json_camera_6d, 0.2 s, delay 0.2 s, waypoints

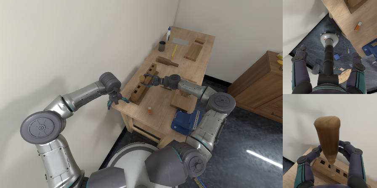R 13 -80 632, -93 -10 35, 12 -99 5, 26, tips 0 -18 95, 8 19 96, -8 19 96. L -115 53 547, 0 55 84, 96 -25 16, 83, tips 0 50 96, 8 -49 97, -8 -49 97. Camera 802, 0 -55 -84
{"right": {"position": [0.013, -0.080, 0.632], "rotation": [-0.343, -0.088, -0.935, 0.122, -0.991, 0.048], "gripper": 0.026, "thumb": [0.000, -0.018, 0.095], "index": [0.008, 0.019, 0.096], "middle": [-0.008, 0.019, 0.096]}, "left": {"position": [-0.115, 0.053, 0.547], "rotation": [-0.294, -0.800, 0.523, 0.956, -0.246, 0.161], "gripper": 0.083, "thumb": [0.000, 0.050, 0.096], "index": [0.008, -0.049, 0.097], "middle": [-0.008, -0.049, 0.097]}}

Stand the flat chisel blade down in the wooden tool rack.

{"right": {"position": [-0.017, -0.119, 0.645], "rotation": [-0.256, -0.518, -0.816, 0.544, -0.775, 0.321], "gripper": 0.012, "thumb": [0.000, 0.015, 0.073], "index": [0.008, -0.010, 0.082], "middle": [-0.008, -0.010, 0.082]}, "left": {"position": [-0.116, 0.053, 0.547], "rotation": [-0.294, -0.800, 0.523, 0.956, -0.246, 0.161], "gripper": 0.083, "thumb": [0.000, 0.050, 0.096], "index": [0.008, -0.049, 0.097], "middle": [-0.008, -0.049, 0.097]}}
